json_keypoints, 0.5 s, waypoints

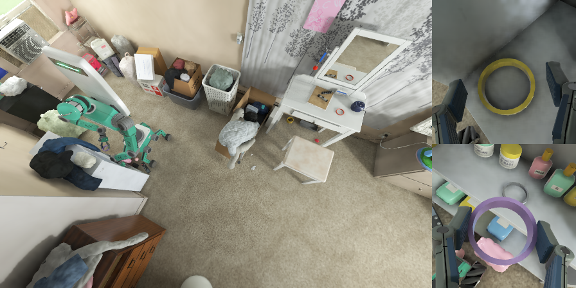R 289 -206 138, 75 35 -56, 42 -91 0, 71. L 438 137 36, 45 65 -61, 82 -57 0, 88. Base. Camera 247 1314 1771, -29 -19 -94, -40 91 -6
{"right": {"points": [198.9, -248.1, 205.0, 269.9, -164.9, 137.8, 308.4, -247.8, 138.0]}, "left": {"points": [383.2, 59.5, 109.6, 481.9, 106.1, 36.1, 393.6, 168.1, 36.0]}, "base": [0.0, 0.0, 0.000]}

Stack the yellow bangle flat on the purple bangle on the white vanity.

{"right": {"points": [198.3, -247.9, 204.6, 272.4, -170.2, 137.8, 305.8, -242.8, 138.1]}, "left": {"points": [387.3, 66.0, 89.5, 486.1, 113.5, 16.8, 397.5, 175.1, 16.7]}}
